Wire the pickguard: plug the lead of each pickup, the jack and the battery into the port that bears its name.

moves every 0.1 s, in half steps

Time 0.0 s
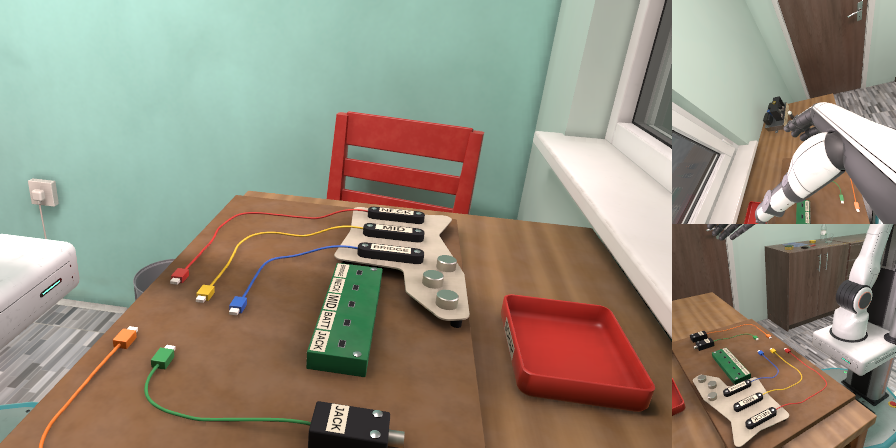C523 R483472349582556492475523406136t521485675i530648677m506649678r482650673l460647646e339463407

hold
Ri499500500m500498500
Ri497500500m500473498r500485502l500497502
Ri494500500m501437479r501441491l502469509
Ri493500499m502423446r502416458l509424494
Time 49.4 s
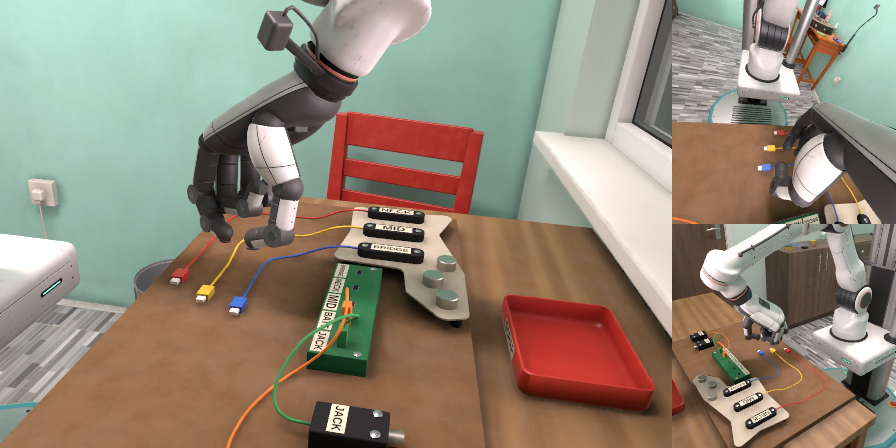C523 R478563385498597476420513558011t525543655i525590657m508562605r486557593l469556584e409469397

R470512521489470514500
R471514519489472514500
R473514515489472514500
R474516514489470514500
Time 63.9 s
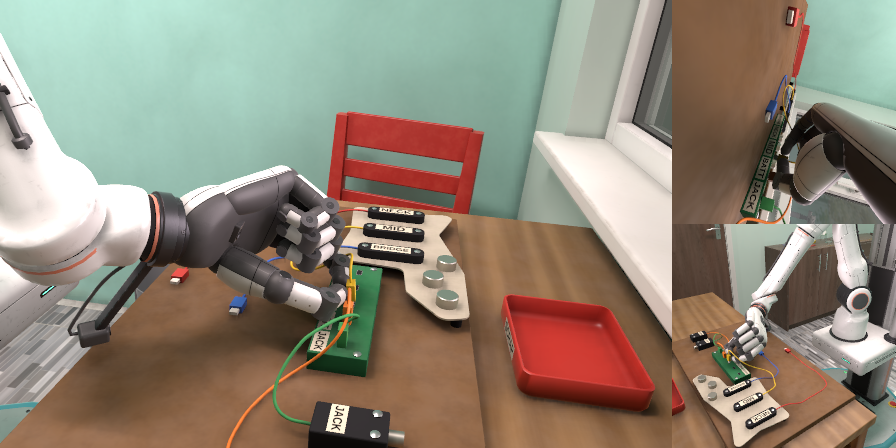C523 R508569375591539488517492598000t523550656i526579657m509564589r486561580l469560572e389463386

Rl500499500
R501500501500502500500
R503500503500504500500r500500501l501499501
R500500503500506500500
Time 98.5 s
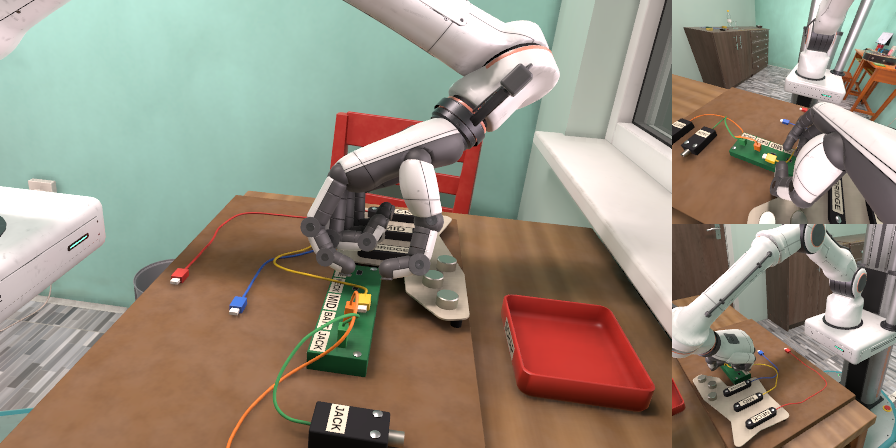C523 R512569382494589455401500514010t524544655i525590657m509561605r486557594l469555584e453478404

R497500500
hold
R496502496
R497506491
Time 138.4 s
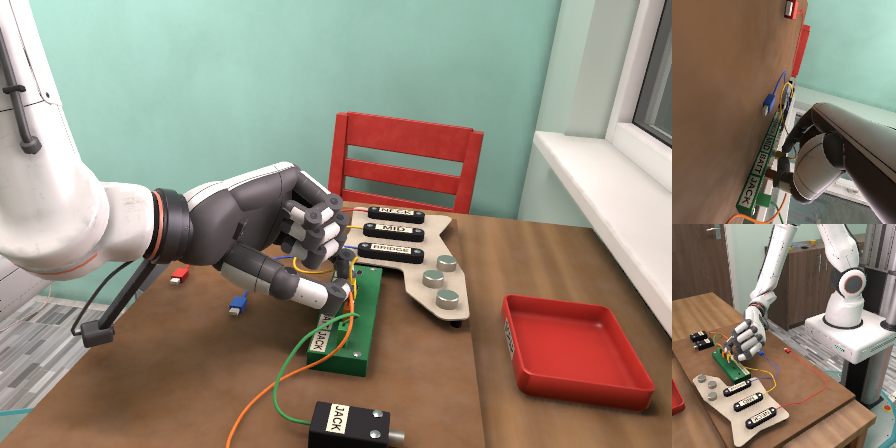C523 R509568374592538488516493599000t524553654i526583656m509564589r486561580l469559573e411448376

R500502503t501504498i501496498
hold
R500500503t501505498i501495498
R500500503t502506497i501494497m500500501
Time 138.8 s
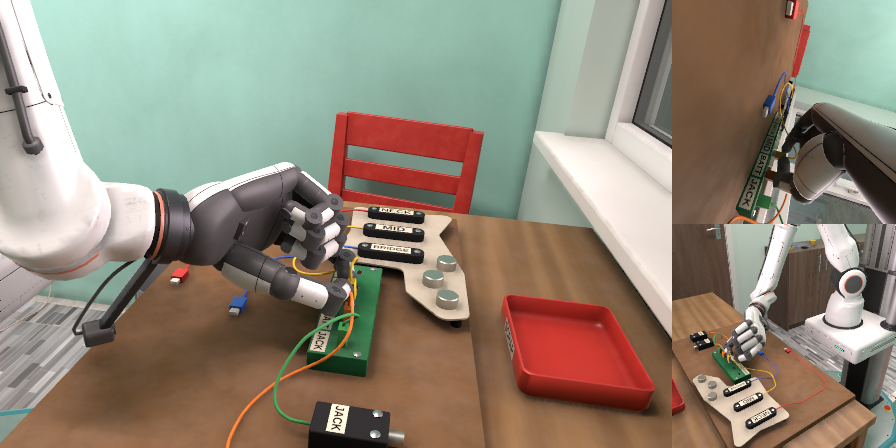C523 R510568374592538488516493599000t524553654i526583656m509564588r486561580l469559573e411448376

hold
R500500500
Rt502508497i501493497
R499500499i501492496
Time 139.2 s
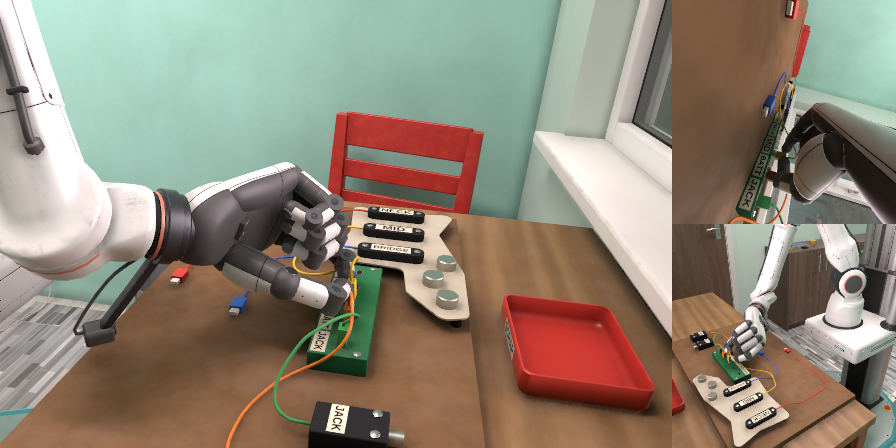C523 R510568374592538488516493599000t523553654i526583656m509564589r486561580l469559573e411448376

Rt502509496
R499500499i502491496
hold
hold
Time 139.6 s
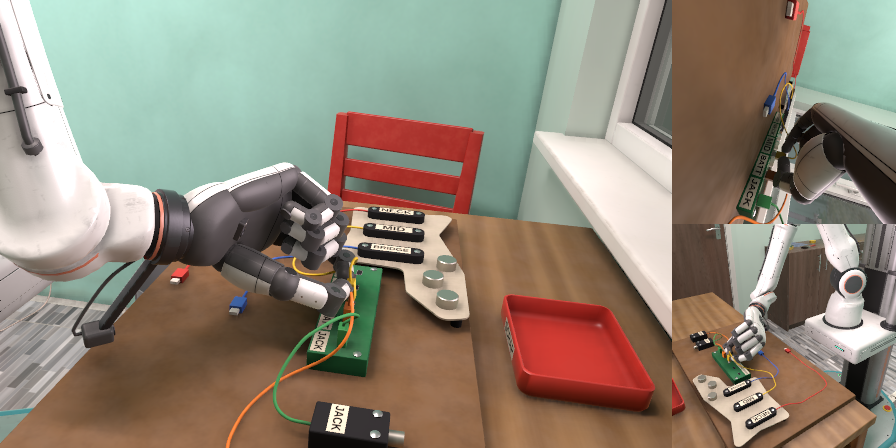C523 R509568374592538488516493599000t524553654i526583657m509564589r486561580l469559573e411448376

hold
Rt502507497i501493497m500499502r500499501l501500502
R500500500t501502499i500497498m500499508r500499502l501499504
R500500500503500511500t501498500i499500500m500498514r500495509l500498507
R503498500504500527500t501497500i500501500m500499512r500497511l501497509
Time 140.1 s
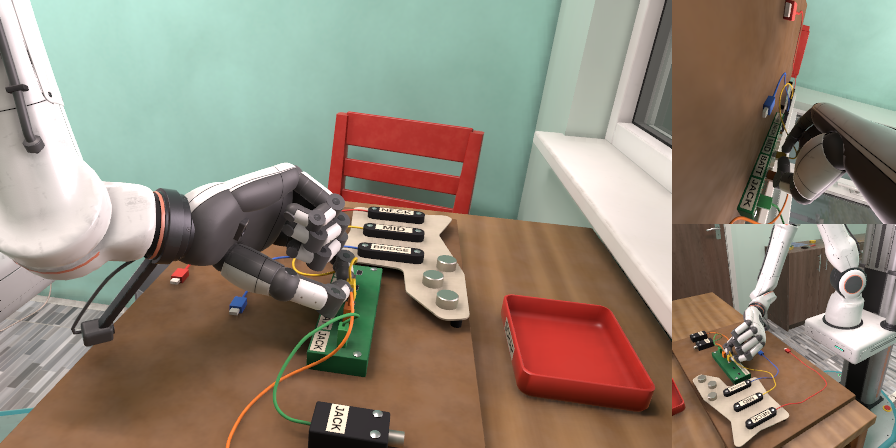C523 R509568374590541489516493598000t524552654i526583656m509562597r486559583l469558576e410447376

R504494499504498535500i500501500l501498507
R504494499502498537500t500497501m500500503r500501505l501498504
R504494499502500537500m500500502r500500503l500500502
R504496499502500537500t500497501
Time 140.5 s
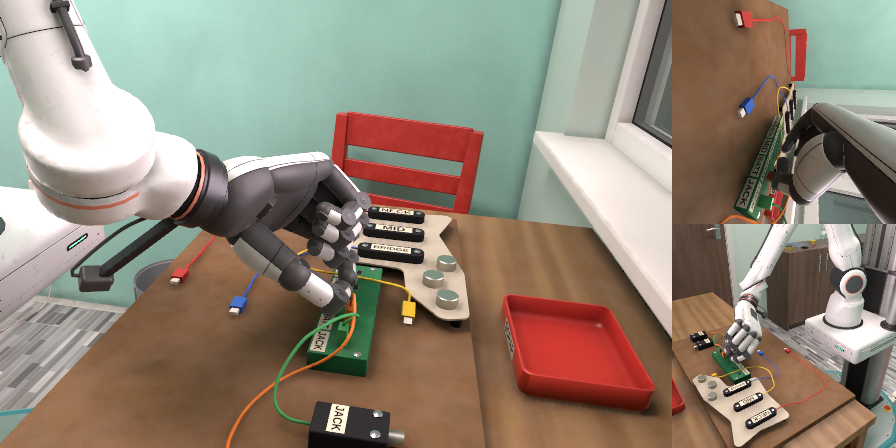C523 R510569374576564490517495598001t525550654i526584657m509561605r486557593l470555584e405444383

R506496497502500537500
R506496497504500538500t500498501
R507494499502500537500
R507496499504498535500t499498502
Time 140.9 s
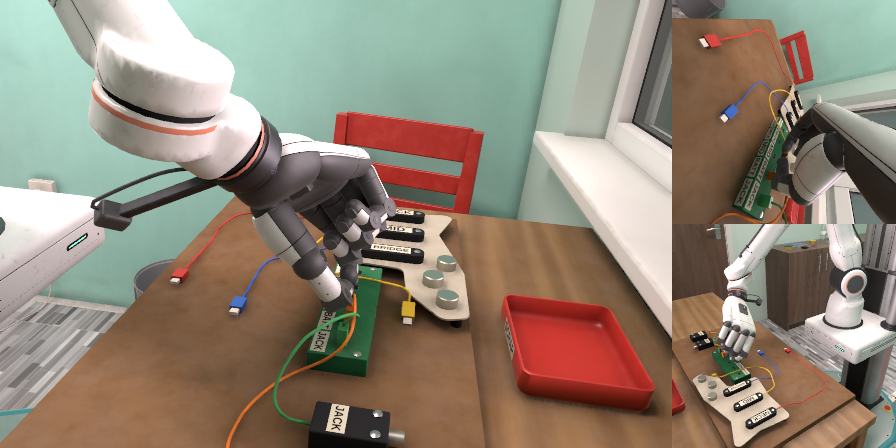C523 R510569374555583491519498598002t525550654i526584657m509561605r486557594l469556584e405444384

R507496499505498537500
R506498497504500535500
R504500499501500524500
R500500500
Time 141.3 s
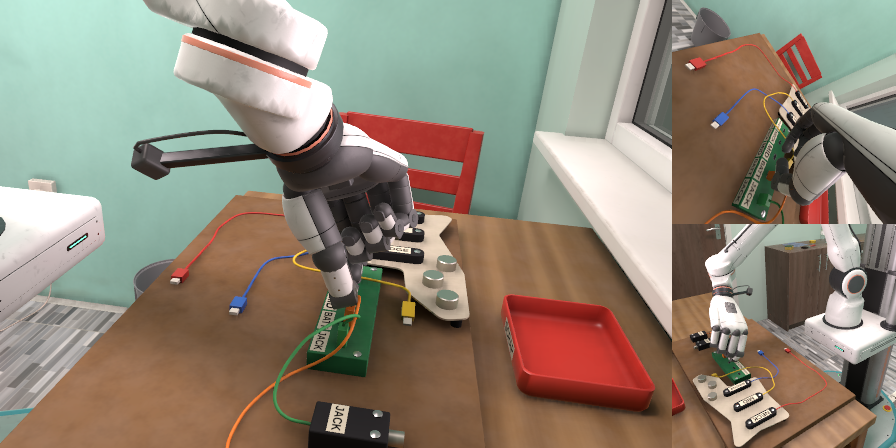C523 R510569374536593493519500598002t525550655i526584657m509561605r486557594l469556584e412446383

Rt499498501
hold
Rt499501500i500498500
R499500501t499505500i500495500
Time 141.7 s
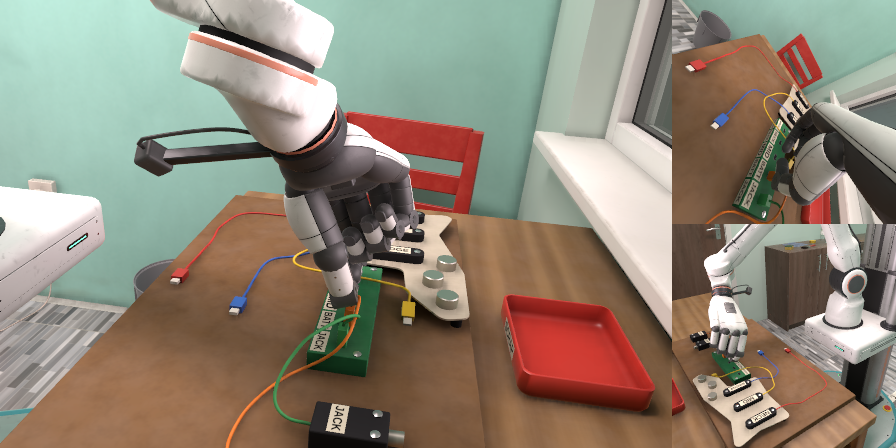C523 R510569374534594493519500598001t525550655i526583657m509561605r486557594l469556584e412446383

R500500503
R500498506t500505500i501495500
R500498506t500504499i501495500
Rt500504499i501495500
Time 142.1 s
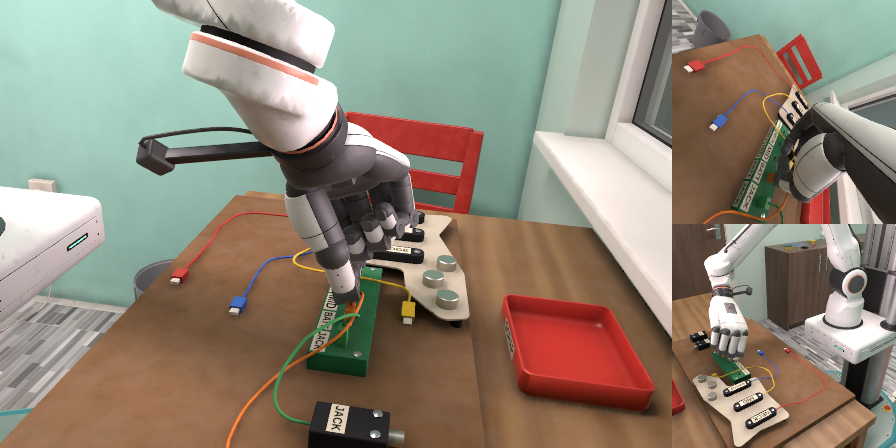C523 R510569375534594494519500598000t525555655i526578657m509561605r486557594l469556584e412446383

R499500501t500504499i500495499
Rt500504500i500495499
Rt500504500i500495499
Rt500505500i501495499
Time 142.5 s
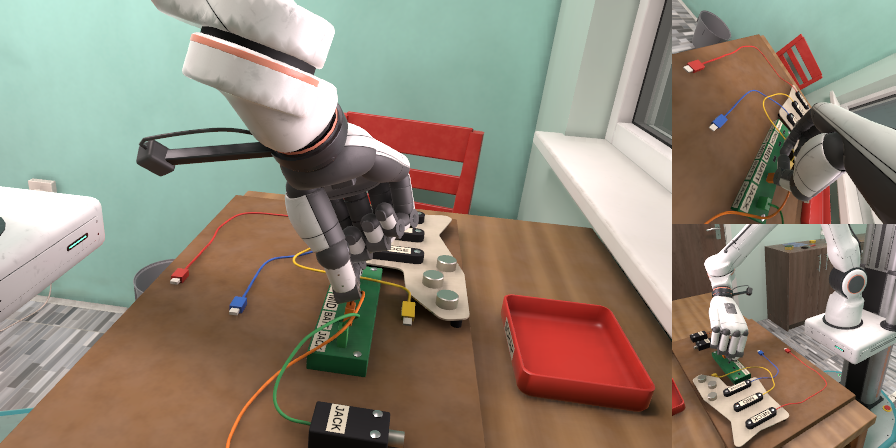C523 R510569375534594494519500598000t524557656i526574658m509561605r486557594l469556584e412446383

Rt500506499
hold
Rt500504497i500496497r500500499
Rt501506496i501494496m500500497r500501497l501500498
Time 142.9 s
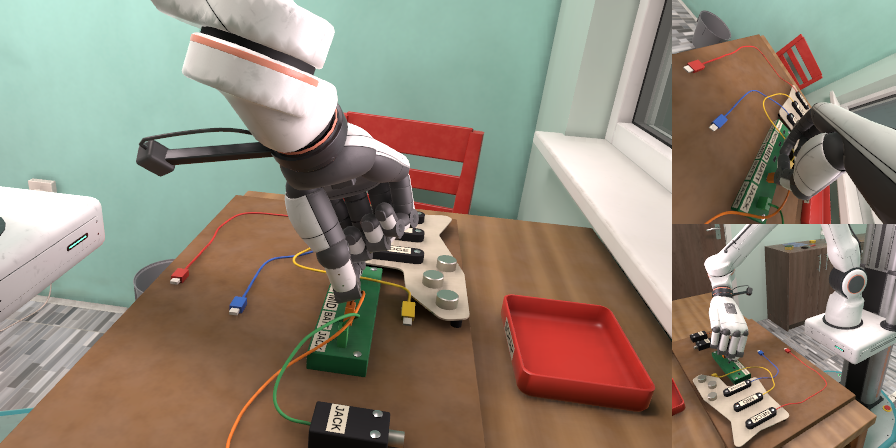C523 R510569375534594494519500598000t524558656i526574658m509561605r486557594l469556584e412446383

Rt501508495i502492495m500499495r500500496l501501496
Rt501510495i502490495r500500496
Rm500500495r500500496l501501496
Rt501510495i501490494m500500495r500500496l501501497
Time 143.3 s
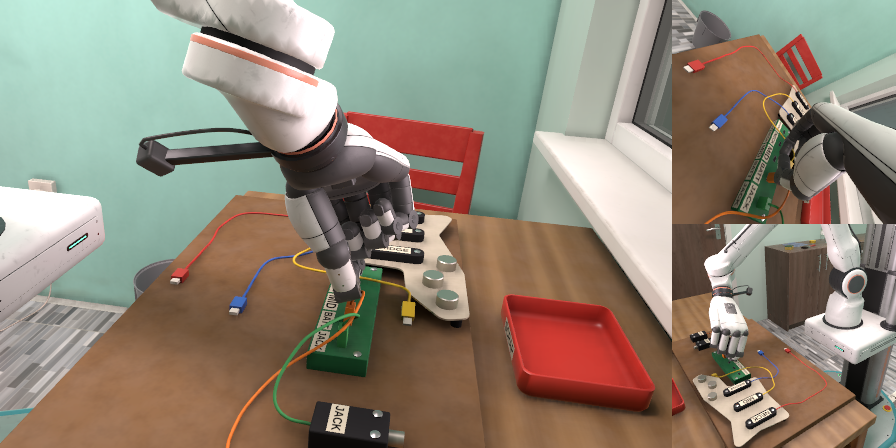C523 R510569375534594494519500598000t524558655i527574657m509561599r486557588l470557579e412446383

Rt502511495r500500496l501501497
Ri502490494m500500496r500501496l500501497
Rm500500496r500501496l500500497
Rm500500496r499501496l500501497
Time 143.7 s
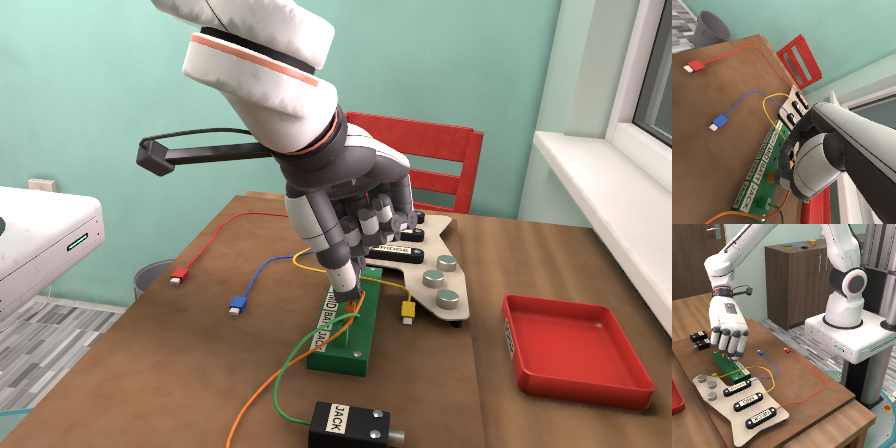C523 R510569375534594494519500598000t524558655i527573657m509561593r486558583l470558576e412446383

Rm500501496r499501496l500501497
hold
Rm500502498r500502498l500501498
Rm500502498
Rr500502499
Rr499502499
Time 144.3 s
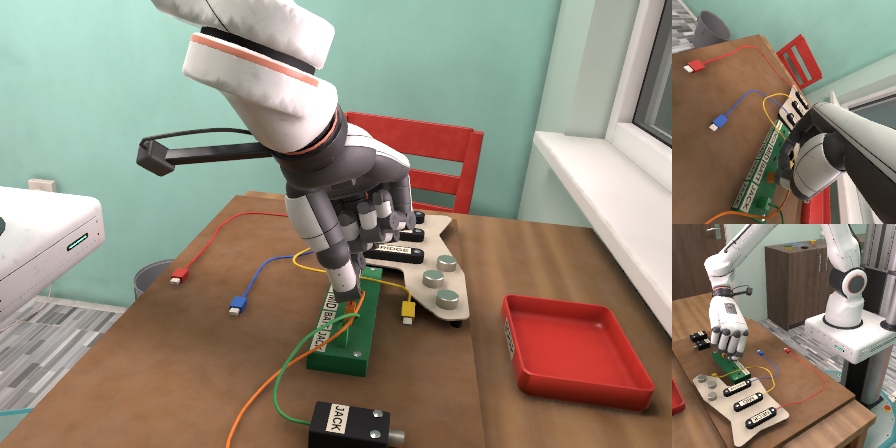C523 R510569375534594494519500598000t524558655i527573657m509564589r485561579l469560572e412446383

hold
hold
hold
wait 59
R504490507t501509495i502492495m500500501r500500501l501499501
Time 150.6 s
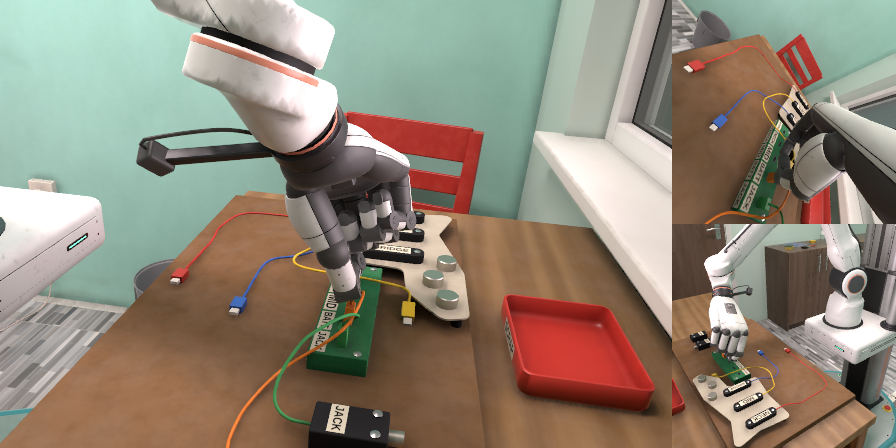C523 R510569375534594494519500598000t524558655i527573657m509564589r485561579l469560572e412446383

R508482514t501502497i501499497m500497505r500498505l500500503
R517484523500502497500t500492499i499509499m500496510r500496511l502496507
R525492529t500488501i498512500m500497512r500498508l501497510
R531500532499502496500t500490501i498511501m500500507r500499504
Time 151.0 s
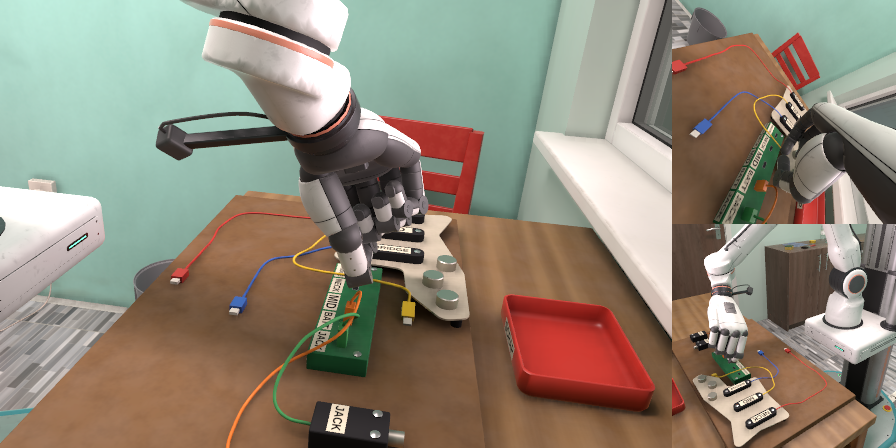C523 R515566380535594493519500598000t524552654i526581656m509560598r486557588l470556579e412446385

R534508529m500500503r500500503l500499505
R529512524500502497500m499500503r500499504
R522514520501502496500m499500503r500500503
R515514516r500500503
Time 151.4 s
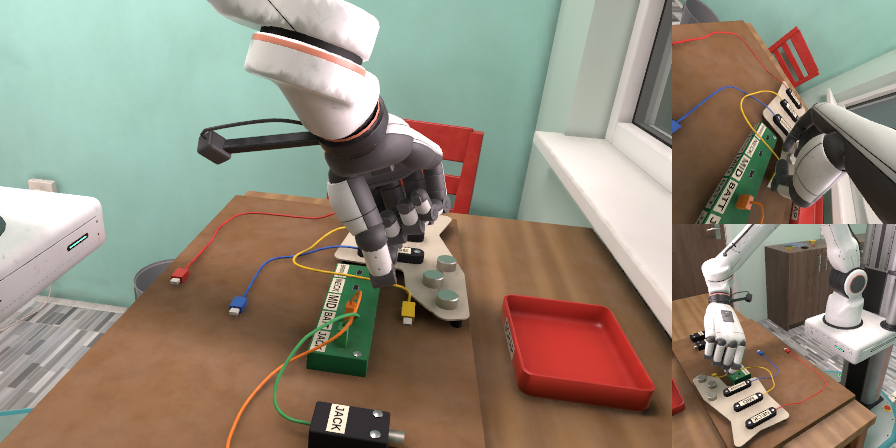C523 R521569386536593492521500598005t524547655i525587657m509560603r486557592l469555584e416448386

R513514510499500496500m500501502
R507512507m500502502r500500501
R501510504500502497500
R500506500
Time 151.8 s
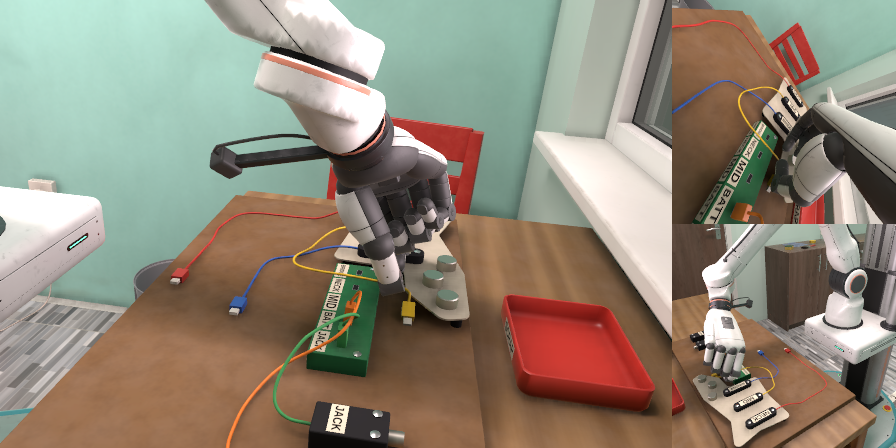C523 R524572387538592492521500598006t524547655i525587657m509561605r486557594l469555584e418449386

hold
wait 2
R497498500
R497500500
R497502500
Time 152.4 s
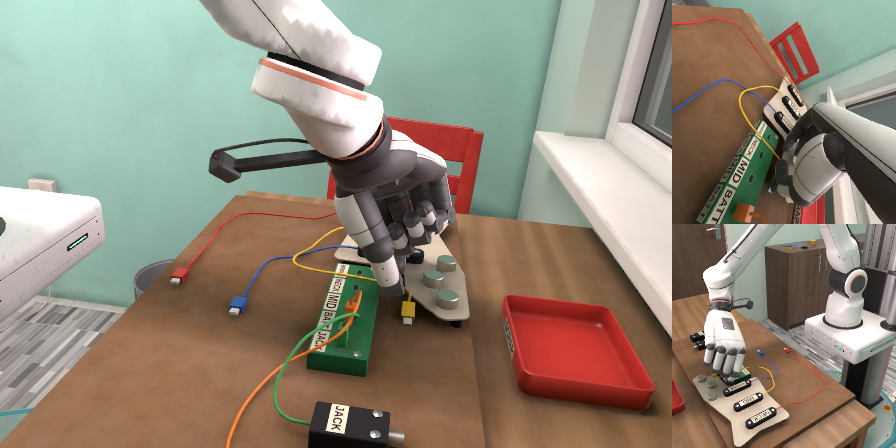C523 R524572387538592492522500598006t524547655i525587657m509562605r486557594l469555584e418449386

R497504500
R497504500
R499504499
R500502500
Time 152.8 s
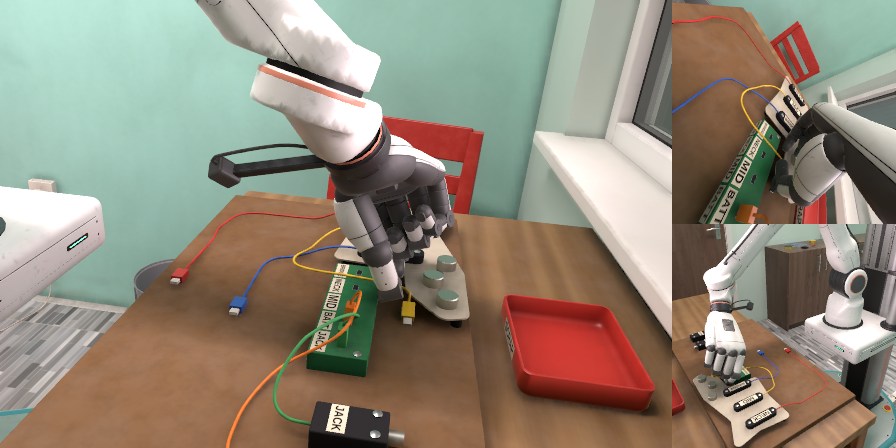C523 R524574387538592492522500598006t524547655i525587657m509562605r486557594l469555584e419449386

R500502500
R497504500
R497504500
R497504500
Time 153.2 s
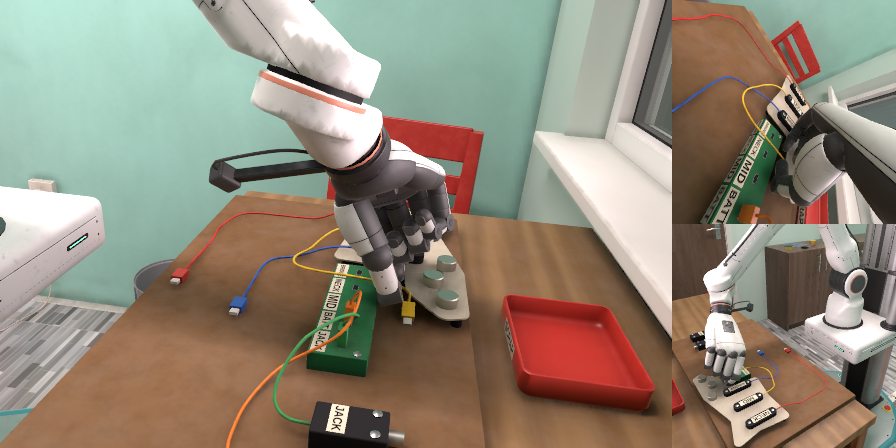C523 R524575387538592492522500598006t524547655i525587657m509562605r486557594l469555584e419449386

hold
hold
hold
Rt500505500i501495500
hold
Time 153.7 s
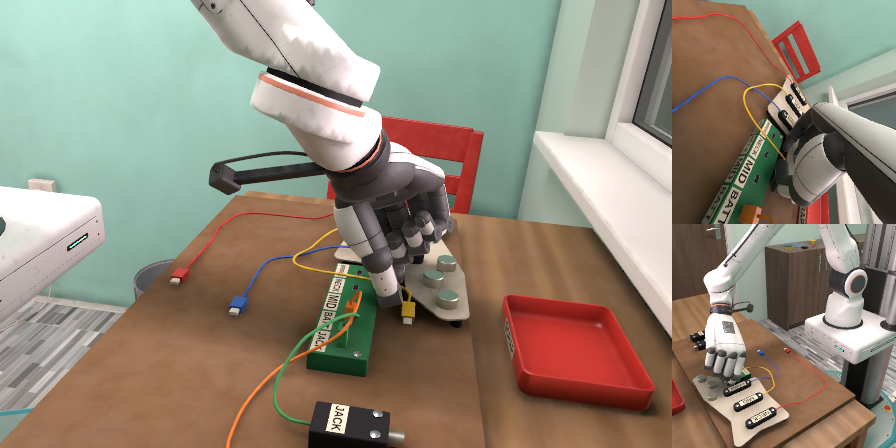C523 R524575387538592492522500598005t524548655i525587657m509562605r486557594l469555584e420450385

Ri501494500
Rt500503500i500494500
Rt500503500i500494500
R499500501i500494500
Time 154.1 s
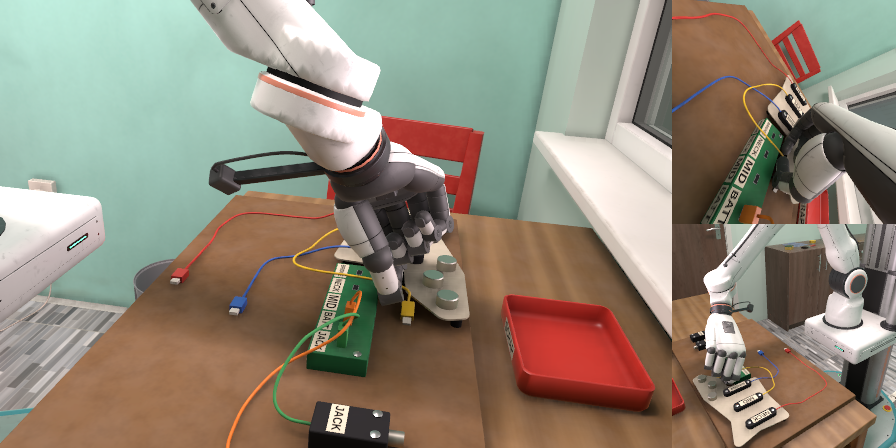C523 R524575387538592492522500598000t524553655i526579657m509562605r486557594l469555584e420450385

Rt500504499i501494499
Rt500504500i501494499
Rt500504500i501494499
Rt500505500
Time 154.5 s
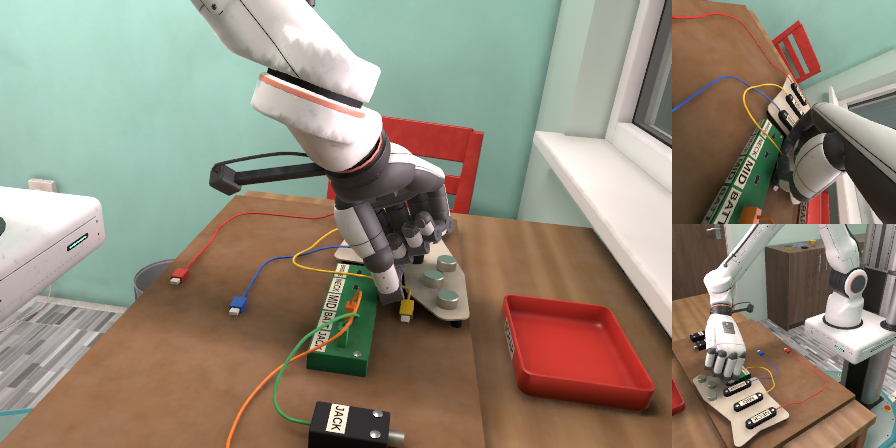C523 R524575387538592492522500598000t525555655i527575658m509562605r486557594l469555584e420450386

Rt500501499i500498499
Rt500504497i501495497m500500499r500500499l501500499
Rt500507496i501493495m500499495r500500496l501501496
Ri501492495
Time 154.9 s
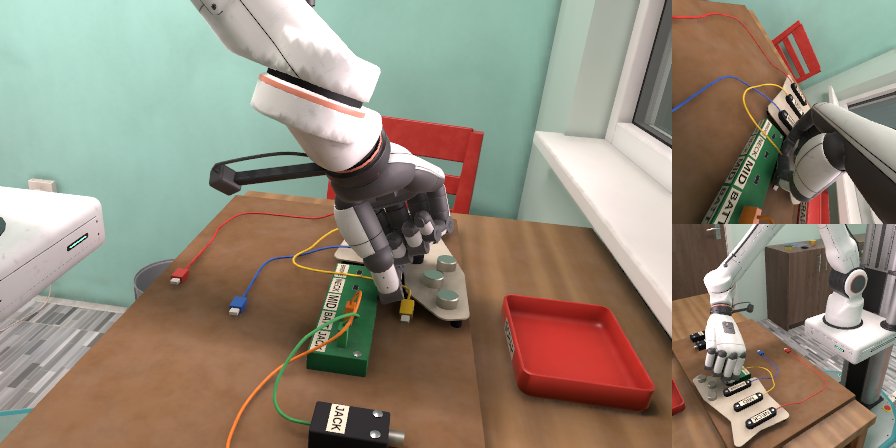C523 R524575387538592492522500598000t525556655i527573657m509562604r486557592l470555583e420450386

Rt500508497m500500495r500500496l501501496
Rm500500495r500500496l501501496
Rr500501496
Rt500505497i501495497r500500498
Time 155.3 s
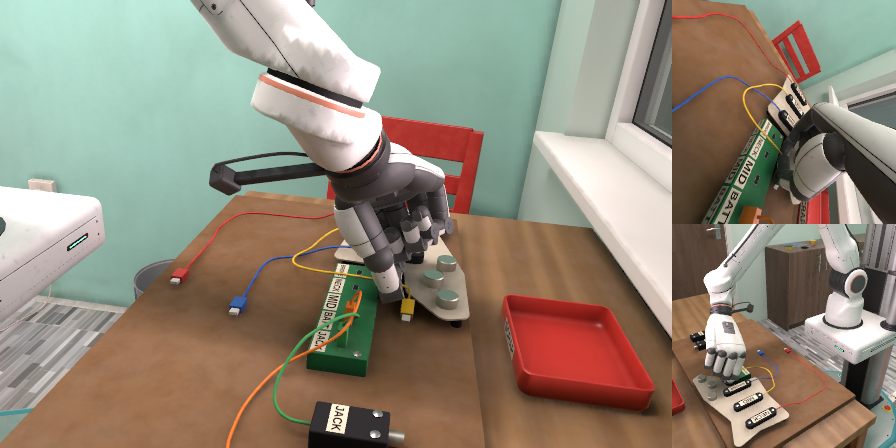C523 R524575387538592492522500598000t525557655i527573657m509561597r486557587l470557578e420450386

Rt500500498i500501498m500500503r500500502l501500502
Rt500495500i499508500m500498505r500498504l500499506
Rt500493500i499510500m500498505r500498504
Rt500493501i499509501m500500503r500500503l500499505
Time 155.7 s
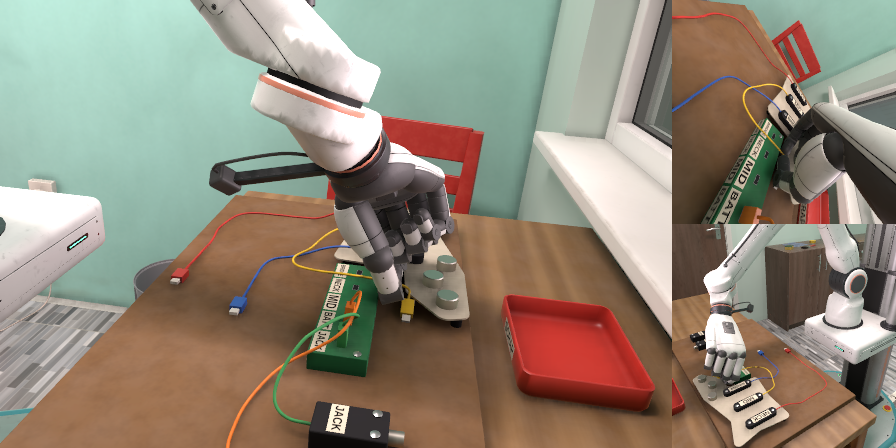C523 R524575387538592492522500598000t524553654i526580656m509560601r486556590l470556582e420450386

Rt500496500i499504500m500501503r500501502
Rt500499500r500501502
Rm500501502r500501502
Rm499501502
R499500499i500499500
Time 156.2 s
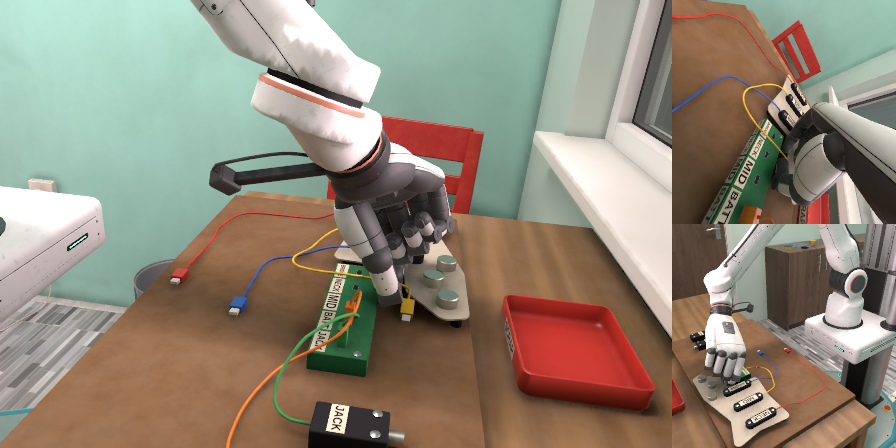C523 R524576387538592492522500598002t524549654i525584657m509561605r486557593l470555585e420450386

R500502500
R500504500
hold
hold
hold
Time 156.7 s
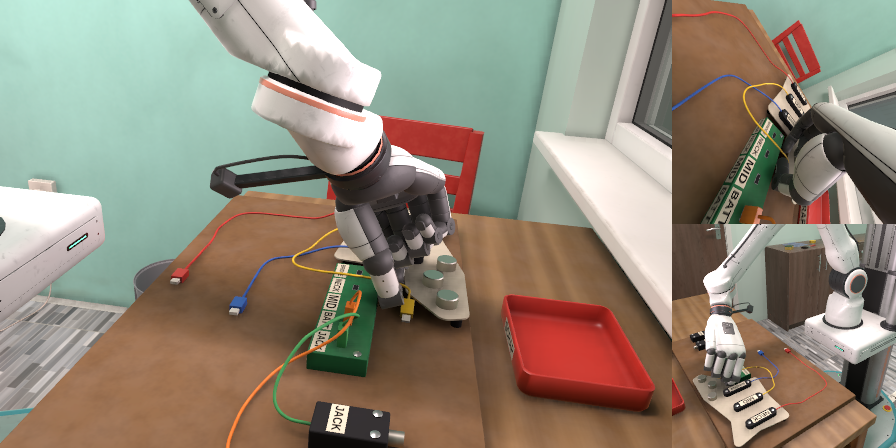C523 R524576387538592492522499598001t524549654i525584657m508561605r486557594l470555585e420450385

Rt500505500i501495500
hold
Ri501495500
Rt500503500i501495500
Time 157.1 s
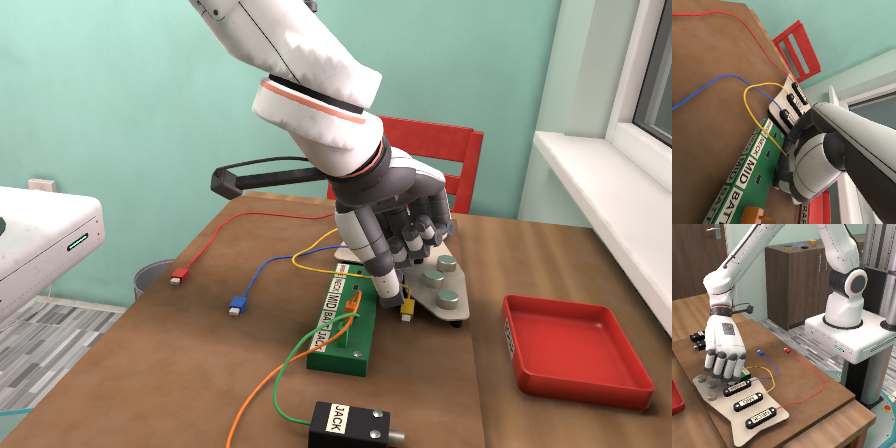C523 R524576387538592492522500598000t524554655i527579657m508561605r486557594l470555585e420450385

Rt500503500i501495500
Rt500503500i501495500
Rt500504500i500495499
Rt500505500i500495499
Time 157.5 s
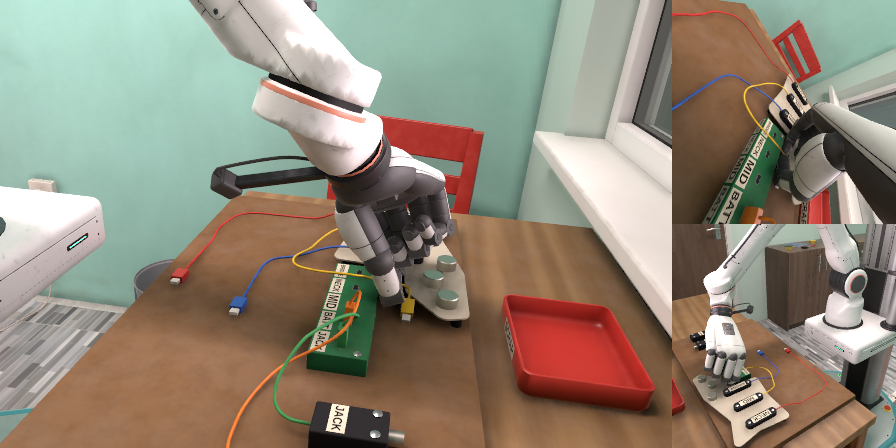C523 R524576387538592492522500598000t525556655i527575658m508561605r486557594l470555585e420450385

Rt500501499i499499499
Rt500503498i500496498m500501499r500500499l500500499
Rt501506496i501493496m501500496r500500496l500500496
Rt501508496i502492496m501500495l501500496
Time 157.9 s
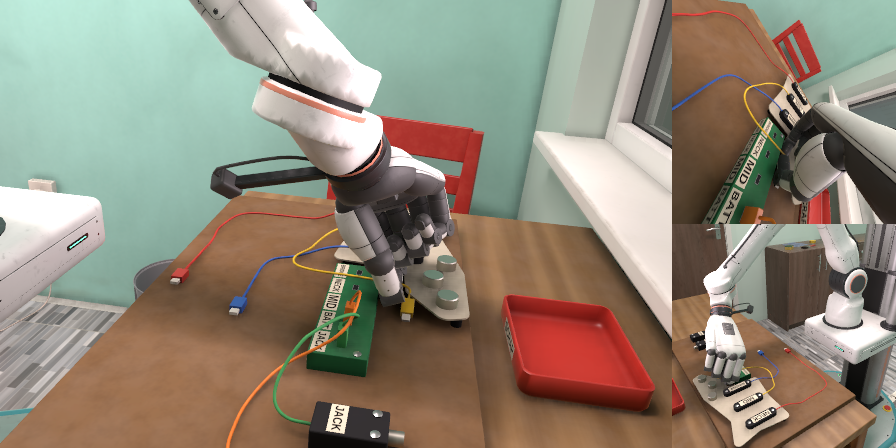C523 R524576387538592492522500598000t525556655i527575657m509562603r486557591l470556582e420450385

Rm500500495r500500496l501501496
Ri501493496m500500495r500500496l501501496
Rm500500496r500500496
Rm500500496r499501496l500501497
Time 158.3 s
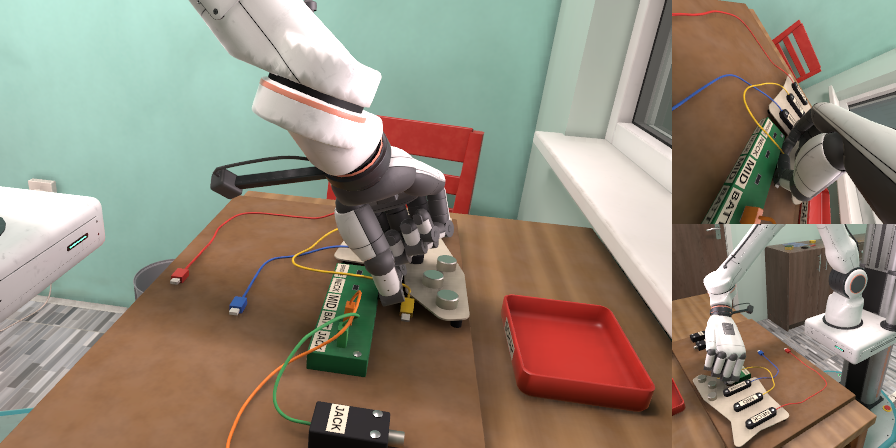C523 R524576387538592492522500598000t525558654i527573657m509562597r487557586l470557578e420450385

R497492500m500500496r499501496l500501497
R497484500m500500496r500501496l500501497
R496478499m500500496r500501496l500501497
R494474500m500501496l500501497
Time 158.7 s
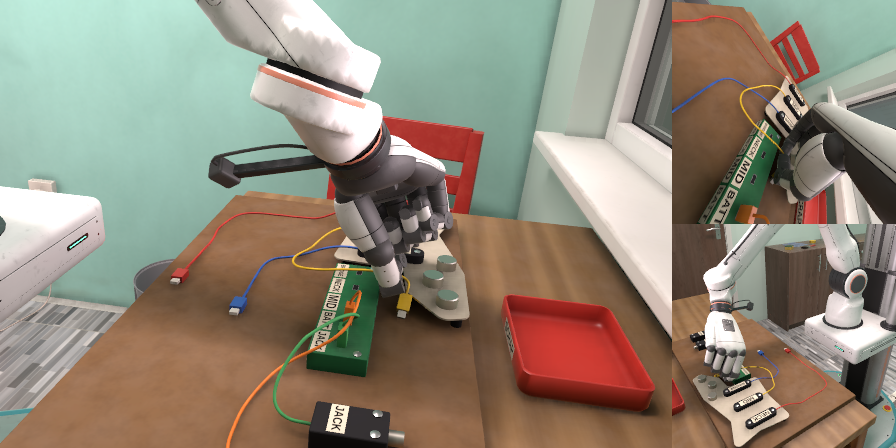C523 R524573387538592492522500598000t525558654i527574657m509562592r486558581l469558574e419449386

R492472500r499502498l500501498
R487472501m500502498
R483476503r499502499l500501499
R476480504r500502499
